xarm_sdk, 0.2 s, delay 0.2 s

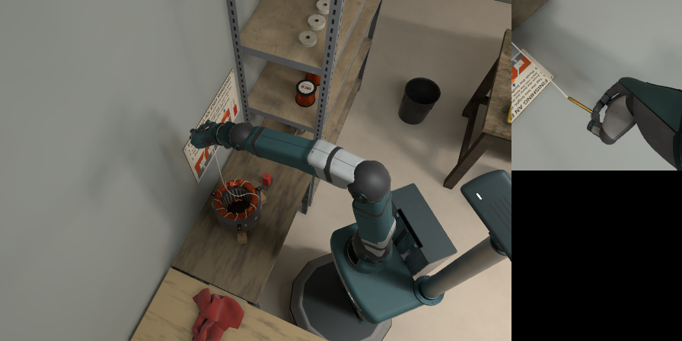R 422 -507 1480, -3 -92 -39, 94 10 -32, 0, tips 18 38 106, 19 51 108, 7 45 63. Base. Camera 443 246 2517, -11 -46 -88, -94 35 -6
arm.set_servo_cartesian([422.0, -507.3, 1480.4, -140.1, 59.9, 132.0])
arm.set_gripper_position(0)
arm.move_thumb(17.7, 37.9, 106.0)
arm.move_index(19.1, 51.5, 107.9)
arm.move_middle(6.7, 44.5, 62.8)
base.move(0.0, 0.0, 0.0)

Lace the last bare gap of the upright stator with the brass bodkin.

arm.set_servo_cartesian([410.3, -502.0, 1344.3, -134.1, 52.0, 139.8])
arm.move_thumb(17.8, 42.5, 103.9)
arm.move_index(19.9, 46.5, 104.7)
arm.move_middle(6.6, 44.6, 62.7)
base.move(-0.1, 0.0, 0.0)
